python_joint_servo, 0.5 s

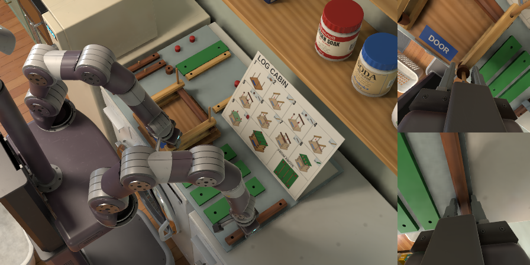R joints 34 38 38 89 16 11 -50, 384 -392 30, 9 0 -100, 0 -100 0, 35. L joints -47 14 50 93 -39 25 112, 343 -28 123, 24 14 -96, 50 -87 0, 40. Torso joints 804. Base. Camera -53 -846 1694, 27 43 -86, 82 -57 -3
right.servo_j([0.590, 0.668, 0.659, 1.557, 0.286, 0.191, -0.871])
right.gripper.move(0.035)
left.servo_j([-0.821, 0.236, 0.868, 1.620, -0.675, 0.441, 1.962])
left.gripper.move(0.040)
torso.move(0.804)
base.move(0.000, 0.000, 0.000)

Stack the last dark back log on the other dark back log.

right.servo_j([0.591, 0.668, 0.660, 1.555, 0.288, 0.192, -0.874])
right.gripper.move(0.000)
left.servo_j([-0.821, 0.237, 0.868, 1.620, -0.675, 0.442, 1.961])
